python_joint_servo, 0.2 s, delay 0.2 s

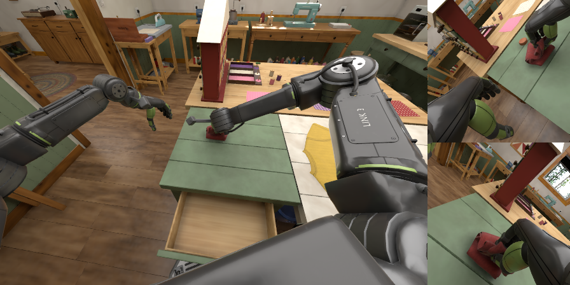R joints 105 36 -123 110 -139 72 -71, 551 -180 855, 19 -6 -98, 93 -30 20, 0, tips 14 34 123, 20 49 125, 3 48 125, -13 51 123, -29 53 111. L joints 86 26 -81 74 86 -58 -2, 605 46 911, 0 -1 -100, -65 76 -1, 73, tips 15 -3 125, 21 -91 126, 4 -91 126, -13 -92 122, -28 -93 108. Torso joints 341. Base. Head -18 49. Camera 98 -24 1307, 63 -20 -75, -30 -95 0
right.servo_j([1.825, 0.625, -2.144, 1.925, -2.430, 1.248, -1.234])
right.gripper.move(0.000)
right.move_thumb(0.014, 0.034, 0.123)
right.move_index(0.020, 0.049, 0.125)
right.move_middle(0.003, 0.048, 0.125)
right.move_ring(-0.013, 0.051, 0.123)
right.move_little(-0.029, 0.053, 0.111)
left.servo_j([1.499, 0.448, -1.421, 1.287, 1.503, -1.013, -0.033])
left.gripper.move(0.073)
left.move_thumb(0.015, -0.003, 0.125)
left.move_index(0.021, -0.091, 0.126)
left.move_middle(0.004, -0.091, 0.126)
left.move_ring(-0.013, -0.092, 0.122)
left.move_little(-0.028, -0.093, 0.108)
torso.move(0.341)
base.move(0.000, 0.000, 0.000)
head.move(-0.307, 0.850)

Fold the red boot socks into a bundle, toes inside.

right.servo_j([1.844, 0.632, -2.136, 1.932, -2.411, 1.249, -1.252])
right.gripper.move(0.082)
right.move_thumb(0.015, -0.004, 0.124)
right.move_index(0.021, 0.094, 0.126)
right.move_middle(0.004, 0.094, 0.125)
right.move_ring(-0.012, 0.096, 0.122)
right.move_little(-0.028, 0.096, 0.106)
left.gripper.move(0.096)
left.move_thumb(0.015, 0.012, 0.124)
left.move_index(0.021, -0.106, 0.124)
left.move_middle(0.004, -0.106, 0.125)
left.move_ring(-0.013, -0.107, 0.121)
left.move_little(-0.028, -0.105, 0.102)
